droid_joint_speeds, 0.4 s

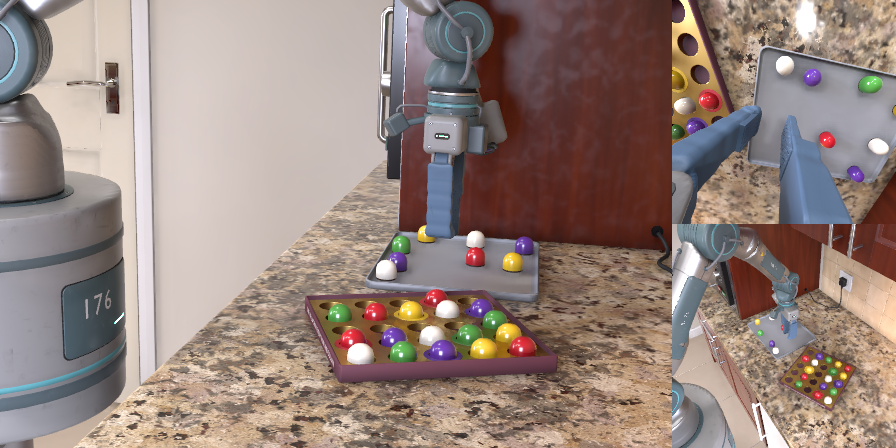R joints -23 39 101 0 41 25, 544 218 77, -1 -1 -100, 2 100 -1, 29. Torso joints 285. Camera 727 -976 361, -26 94 -23, 96 27 2

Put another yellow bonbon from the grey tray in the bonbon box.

[-0.15, 0.42, -0.84, 0.01, 0.41, 0.36, 0.71, 0.000]
